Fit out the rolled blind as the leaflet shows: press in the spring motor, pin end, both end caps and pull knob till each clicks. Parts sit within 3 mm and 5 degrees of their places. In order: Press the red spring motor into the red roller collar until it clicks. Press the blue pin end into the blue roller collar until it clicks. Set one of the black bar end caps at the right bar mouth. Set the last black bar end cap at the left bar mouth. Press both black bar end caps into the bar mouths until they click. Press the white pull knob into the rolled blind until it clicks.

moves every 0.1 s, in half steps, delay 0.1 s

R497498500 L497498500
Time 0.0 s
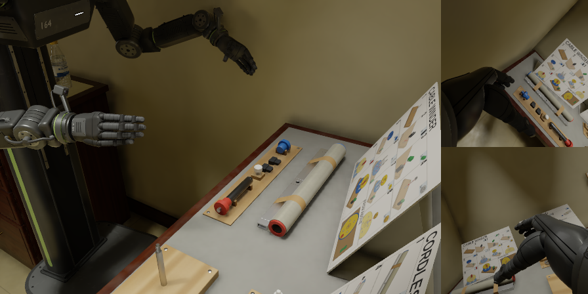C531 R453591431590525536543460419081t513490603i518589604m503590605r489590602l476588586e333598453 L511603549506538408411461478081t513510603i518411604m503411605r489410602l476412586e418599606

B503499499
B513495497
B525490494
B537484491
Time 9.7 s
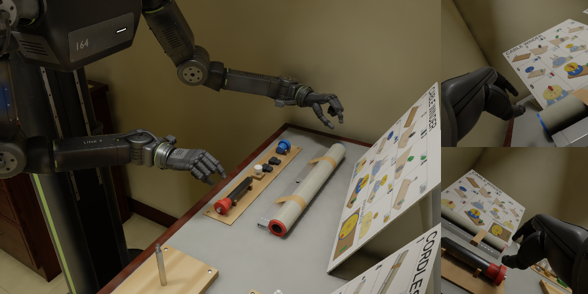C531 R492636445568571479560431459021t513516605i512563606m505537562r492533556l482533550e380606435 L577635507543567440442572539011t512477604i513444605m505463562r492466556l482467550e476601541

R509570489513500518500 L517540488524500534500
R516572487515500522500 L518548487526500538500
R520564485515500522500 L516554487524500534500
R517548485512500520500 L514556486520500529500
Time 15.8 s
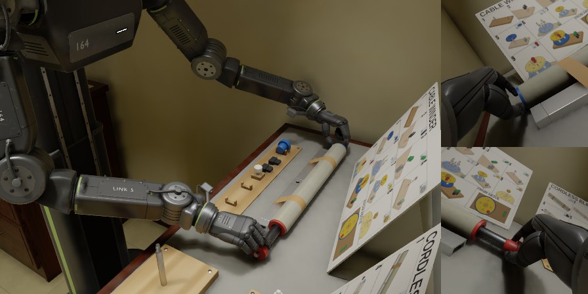C531 R517652407559581498570448451010t512524604i513554605m505538553r491535547l482535542e404605411 L580652502521587455426544550011t512477604i513444605m505463562r492466556l482467550e488596539

R528496545
R519498533
R512498523
R507498513
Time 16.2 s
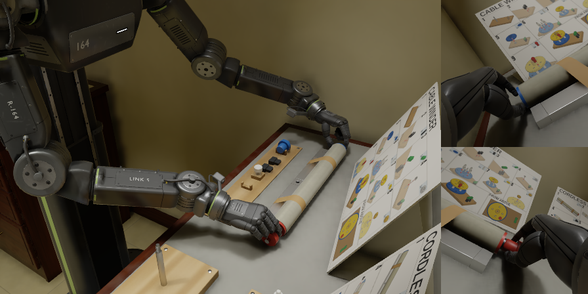C531 R522652416559581498570448451010t512524604i513554605m505538553r491535547l482535542e409606417 L580652502521587455426544550011t512477604i513444605m505463562r492466556l482467550e488596539

hold
hold
R497498500t505528488r500501500
hold
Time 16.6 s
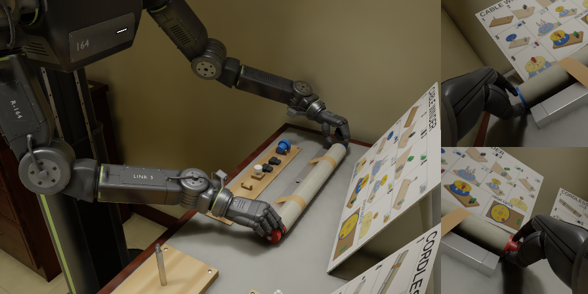C531 R524652418559581498570448451010t512524604i513554605m505538553r491535547l482535542e411606418 L580652502521587455426544550011t512477604i513444605m505463562r492466556l482467550e488596539

hold
hold
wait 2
R496498499
hold
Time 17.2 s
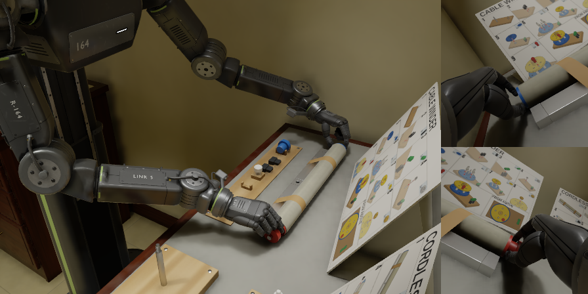C531 R524652418559581498570448451010t513524604i513554605m505538553r491536547l482535542e411606418 L580652502521587455426544550011t512477604i513444605m505463562r492466556l482467550e488596539

hold
hold
Rt502515496i502485495
Rt499500500i500499500
Rt500499500i500501500
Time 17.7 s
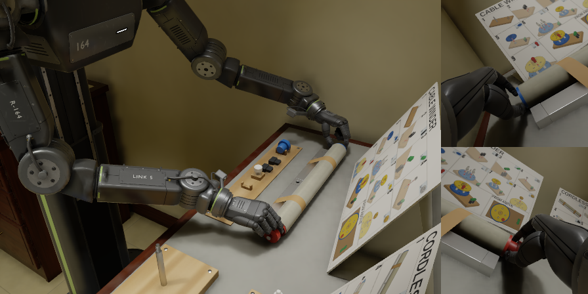C531 R523652418559581498570448451010t513524604i513554605m505538553r491536547l482535542e411606418 L580652502521587455426544550011t512477604i513444605m505463562r492466556l482467550e488596539

R498498499t500499500i500502500
Rt500499500i500502500
Rt501498500i500502500
Rt501492500i500507500m500499503r500500501l500499503
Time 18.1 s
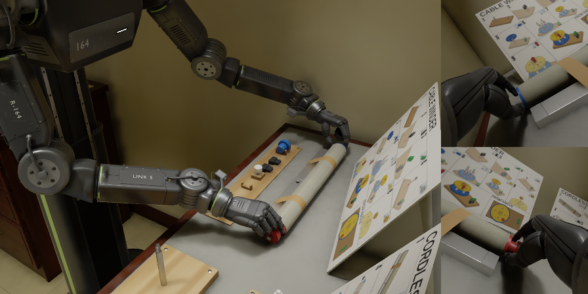C531 R523652418559581498570448451014t512521605i513556606m505538553r491536547l482535542e411606418 L580652502521587455426544550011t512477604i513444605m505463562r492466556l482467550e488596539

Rt500490500i500511500r500498505
Rm500500505r500499504l501498505
Rt500496500m500500505l500499502
Rm500500505r500500502l500500501
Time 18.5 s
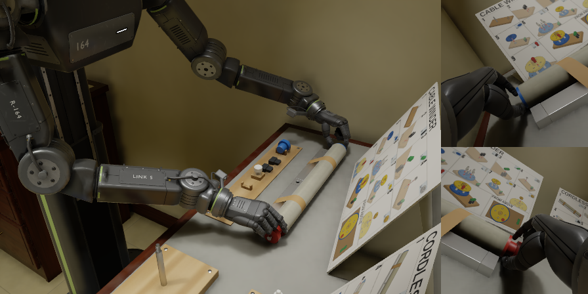C531 R523652417559581498570448451027t513512605i512566606m505537557r491534551l482534546e411606418 L580652502521587455426544550011t512477604i513444605m505463562r492466556l482467550e488596539

Rl500500501
R492498491m500500502r500500502
R483500479503498500500r500500502
R477500468510494498500l501500501
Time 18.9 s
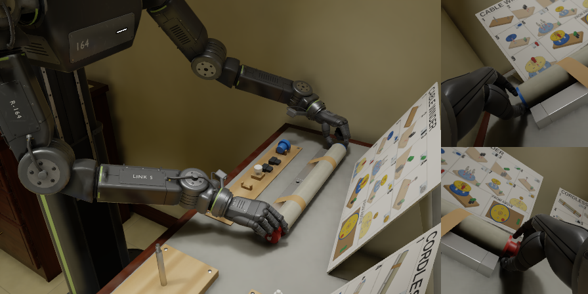C531 R523652417559581498570448451029t513511605i512568606m505537562r491534553l482533548e410606418 L580652502521587455426544550011t512477604i513444605m505463562r492466556l482467550e488596539

R478500467521488496500l501500501
R480502471529484495500t499499500r500500501l500500501
R484502475535480495500l500500501
R488500480531482494500r500499501l500500501
